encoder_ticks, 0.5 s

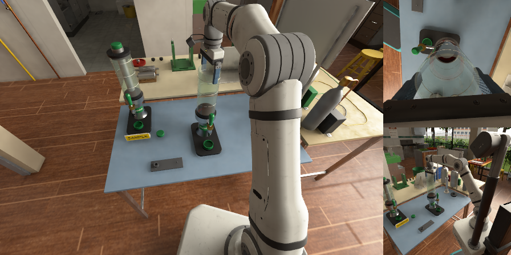R joints -25 33 65 0 82 77, 625 262 1163, 0 1 -100, 79 61 1, 99. Torso joints 516. Base. Camera -2 171 1544, 63 17 -76, 26 -96 0
1767,2424,2788,2052,2978,2921,99,516,0,0,2048

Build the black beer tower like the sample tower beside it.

1766,2428,2781,2046,2986,3144,89,516,0,0,2048
